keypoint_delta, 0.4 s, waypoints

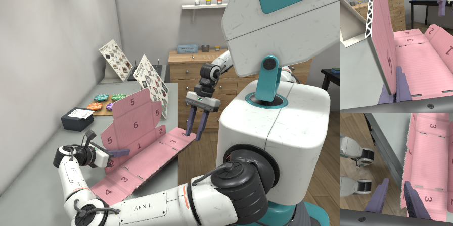R 71 515 748, -27 93 -26, -77 -5 63, 38. L -209 574 733, 56 47 68, 77 0 -64, 3. Base. Camera 625, -2 48 88, 100 4 0

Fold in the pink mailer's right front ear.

R508507503501499497501500497 L500500500497500503504500497 B500500500
